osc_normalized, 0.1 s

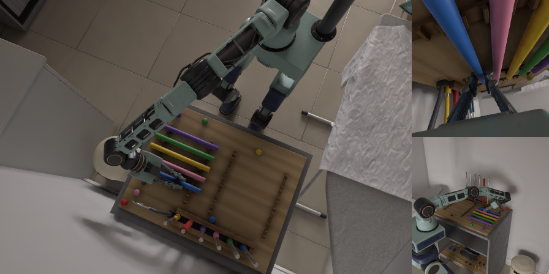R 657 27 42, -16 69 -71, -97 -23 0, 18. Base. Camera 647 159 1100, -17 -14 -97, -60 80 -1

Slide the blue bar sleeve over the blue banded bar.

[0.000, 0.015, 0.091, -0.027, -0.061, 0.039, 0.80, 0.000, 0.000, 0.000]
